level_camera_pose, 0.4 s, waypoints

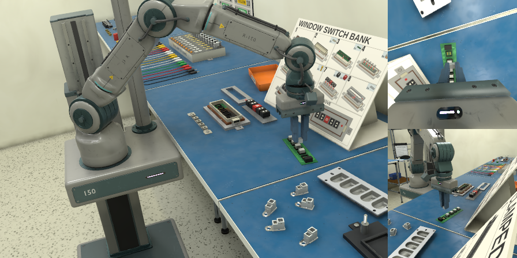R 214 542 971, -1 100 1, -99 -1 -16, 13. Base. Camera 601, -5 45 89, 99 12 0
R553636493499600501401499484013 B500500500

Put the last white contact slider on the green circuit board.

R556641489500600501401500485007
